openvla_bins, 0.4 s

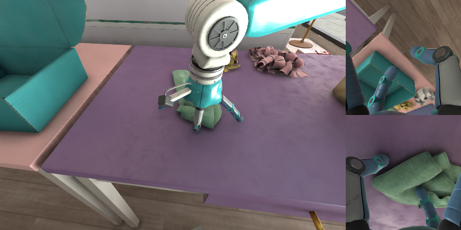R 64 1 378, 4 60 80, 23 -78 58, 56, tips 0 -34 123, 96 0 108, 0 35 123, -96 0 108. L -312 -24 1, -1 70 71, -2 71 -70, 30, tips 0 22 123, 95 0 110, 0 -21 123, -93 0 111. Base. Head -18 45. Camera 1086, 0 -71 -71

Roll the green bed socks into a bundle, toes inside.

128 129 128 128 128 128 94 128 132 128 128 128 128 128 123 128 128 128 128 128 128 128 128 128 128 60 128 128 128 128 128 128 128 128 128 128 128 128 128 128 128 128 128
